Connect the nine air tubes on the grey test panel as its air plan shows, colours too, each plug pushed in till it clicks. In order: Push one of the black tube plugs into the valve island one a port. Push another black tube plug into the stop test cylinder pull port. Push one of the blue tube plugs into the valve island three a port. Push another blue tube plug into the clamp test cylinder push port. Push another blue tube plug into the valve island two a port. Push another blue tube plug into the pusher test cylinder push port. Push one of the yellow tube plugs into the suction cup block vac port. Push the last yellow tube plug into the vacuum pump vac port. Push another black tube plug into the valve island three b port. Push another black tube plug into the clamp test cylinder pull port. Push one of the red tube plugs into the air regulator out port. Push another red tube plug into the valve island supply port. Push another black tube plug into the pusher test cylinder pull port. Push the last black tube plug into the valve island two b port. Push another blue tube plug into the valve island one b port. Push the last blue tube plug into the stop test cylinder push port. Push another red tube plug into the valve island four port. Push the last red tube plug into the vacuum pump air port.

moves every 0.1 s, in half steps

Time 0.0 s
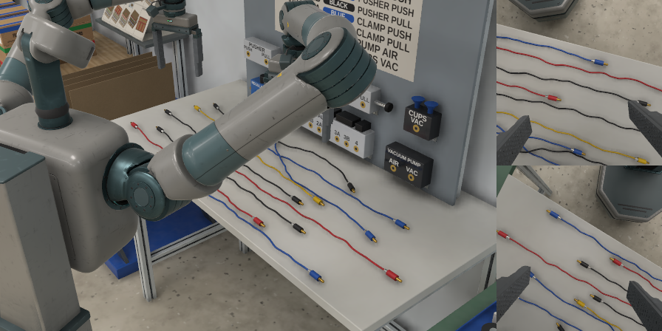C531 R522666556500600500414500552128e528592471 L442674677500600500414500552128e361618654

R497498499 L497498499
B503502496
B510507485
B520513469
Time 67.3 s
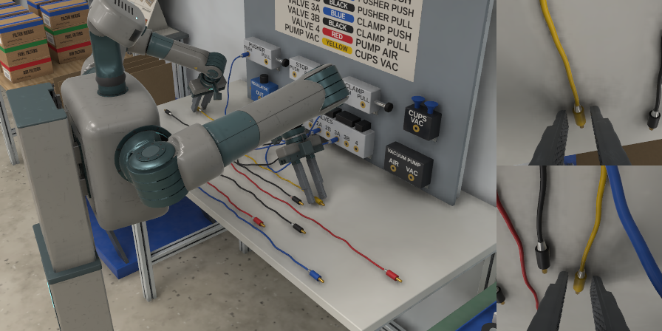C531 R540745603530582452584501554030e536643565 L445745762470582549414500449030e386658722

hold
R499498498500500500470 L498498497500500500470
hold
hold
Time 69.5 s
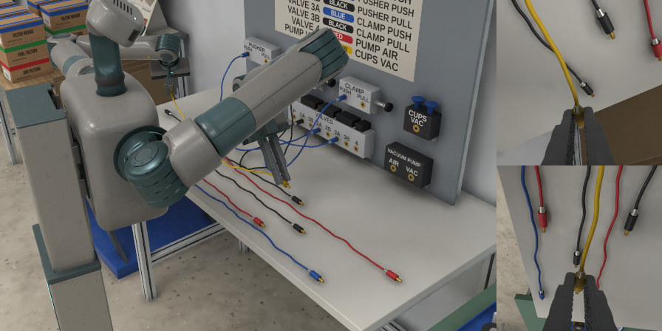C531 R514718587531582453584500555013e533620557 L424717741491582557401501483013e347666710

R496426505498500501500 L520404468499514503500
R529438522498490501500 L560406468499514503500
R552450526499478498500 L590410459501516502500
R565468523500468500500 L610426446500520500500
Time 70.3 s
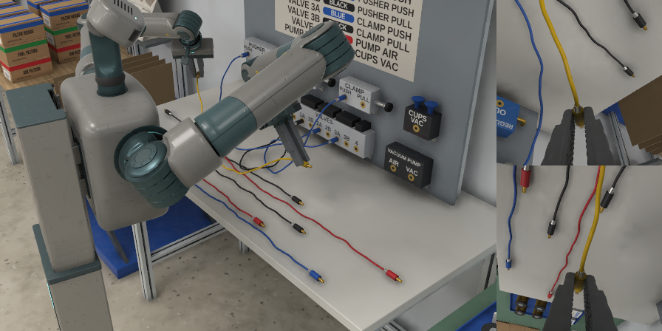C531 R530708591543582462565500576013e534614549 L454696725503581558400500505013e373652720

R564518499500460500500 L631474427499526498500e629434512
R563520498500460500500 L630474425499526498500e629438505
R563520498502462499500 L629474424499526498500
R563520498502460499500 L630474421500526500500
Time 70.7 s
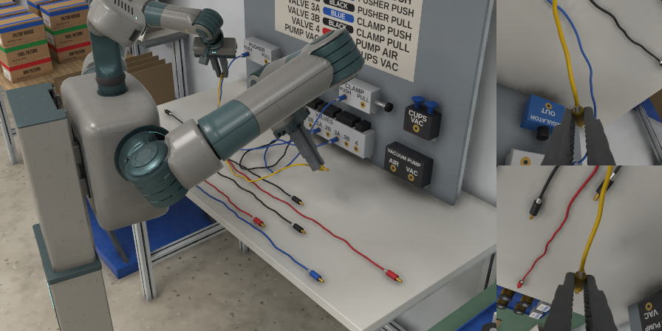C531 R540711591550582472547501588013e538616543 L475693714511582557402500519013e394641721

R564518499502460499500 L628474418500526500500
R564518499500460500500 L626476414499528498500
R562518500500460500500e520512449 L623476411499528498500e622458471
R562516500500462500500 L618478407499526498500e619458464
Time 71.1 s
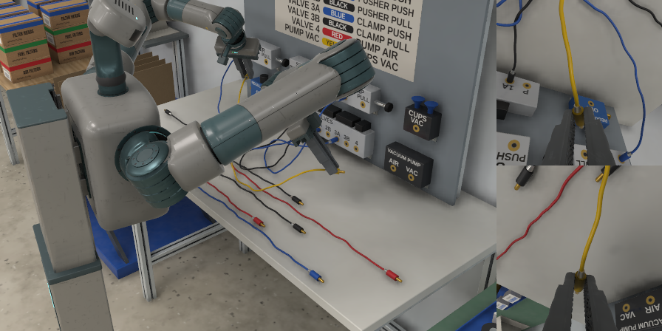C531 R551715592555582484527501596013e542618534 L496689700519582554406500533013e415634718

R562516500500462500500 L616480404499526498500
R562514503502460499500 L613480399501526497500
R563516502502460499500 L612482392499526498500
R563514505502460499500 L604484388500526500500
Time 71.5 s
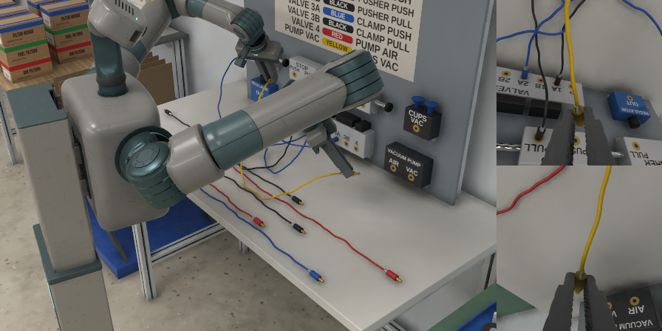C531 R561717593557582497505501600013e545620525 L514686685526582551411500546013e434628711

R561514506500460500500 L601486383500526500500
R561512506500460500500 L594488380500528500500e605478434
R561512506502462499500 L589488376501528497500
R561512506502462499500 L583490370501528497500
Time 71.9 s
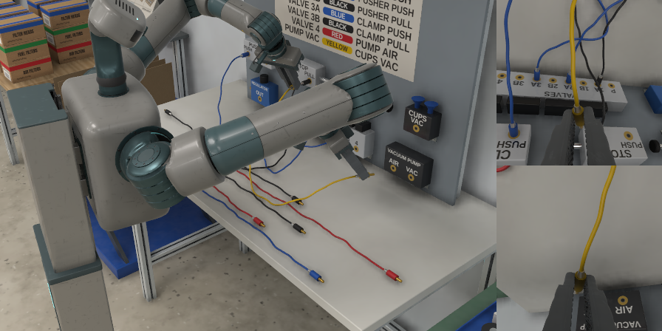C531 R571720594556582509483501599013e547623515 L530685666534582547419499559013e451624700

R559514507502462499500 L578492366499526498500
R559518510500460500500e510524453 L573496365499526498500
R558518513502460499500e510526456 L570496365499526498500
R555520515502460499500e508524464 L570496365499526498500
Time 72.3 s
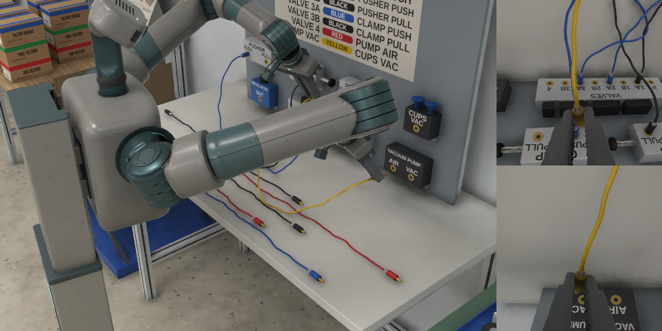C531 R581723596553582521462501593013e549627507 L542684644540582541428500570013e466622688

R556522516502460499500e510532467 L571496366500526500500
R557530523500462500500e515554471 L584500379500526500500
R560538526500466500500e517566482 L595506401499524498500
R556544528 L600512445499518498500
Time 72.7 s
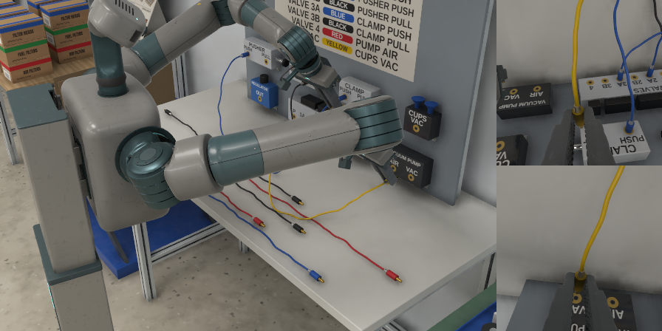C531 R591728599547583531444500583013e551634502 L556685625545582536438499579013e479622674

R551542527502488499500 L593514485
R531528523 L563510509
L531504515
hold
